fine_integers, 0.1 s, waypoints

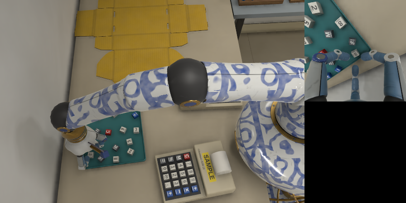R 674 18 36, 0 1 -100, 91 42 0, 31, tips 0 -23 133, 20 12 133, -20 12 133. Base. Camera 446 358 974, 2 -48 -88, -100 4 -4
67356,1776,3556,-16947,-26408,-92,3065,0,-2304,13275,2021,1191,13253,-2022,1192,13253,0,0,0

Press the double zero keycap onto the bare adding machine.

67200,1718,2165,-16919,-26434,-132,3053,0,-2282,13269,2050,1205,13306,-2053,1205,13307,14,40,8
